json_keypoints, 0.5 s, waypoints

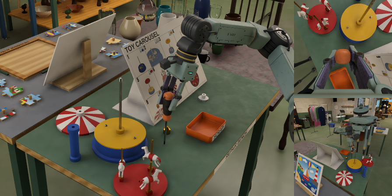R 618 177 170, 9 30 -95, 96 -27 0, 32. Base. Camera -20 1034 835, 55 -65 -52, -74 -67 4
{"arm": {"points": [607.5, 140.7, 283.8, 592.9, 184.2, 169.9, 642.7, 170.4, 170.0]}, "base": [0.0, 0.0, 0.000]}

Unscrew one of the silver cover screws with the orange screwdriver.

{"arm": {"points": [618.6, 179.0, 281.8, 598.8, 184.3, 161.8, 638.9, 173.3, 161.9]}}
